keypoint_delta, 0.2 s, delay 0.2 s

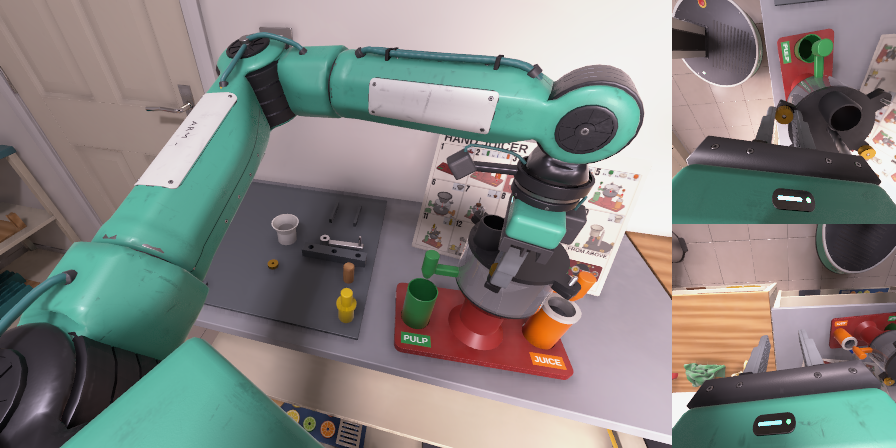R 603 205 82, 0 100 0, -99 0 11, 43. L 223 309 273, 0 100 0, 49 0 87, 25. Base. Head 36 40. Camera 566, 0 64 76, 100 0 0

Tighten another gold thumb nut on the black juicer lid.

R499500500501499500501500500 L499501501514500465486500535 B500500500 E500500
